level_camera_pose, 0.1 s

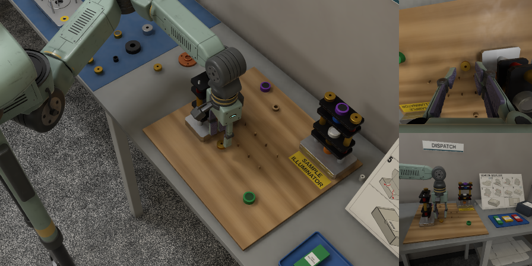R 44 1042 783, -1 100 0, -48 -1 88, 40. Base. Camera 1909, -1 80 60, 100 1 0
R511761446499600500452499588040 B500500500

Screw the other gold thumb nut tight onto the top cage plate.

R511764446500600500452500588040
